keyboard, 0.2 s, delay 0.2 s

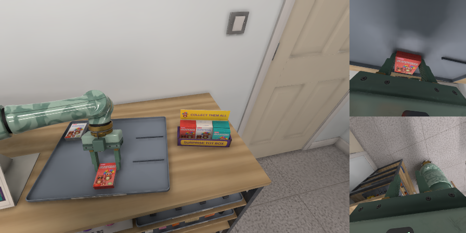R 460 410 146, 0 100 0, 8 0 -100, 39. L -223 486 305, 4 91 -42, 100 0 8, 58. Base. Head 22 41. Camera 507, 0 66 75, 100 0 0

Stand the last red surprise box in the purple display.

L> d2 r27 w1 j1 x4
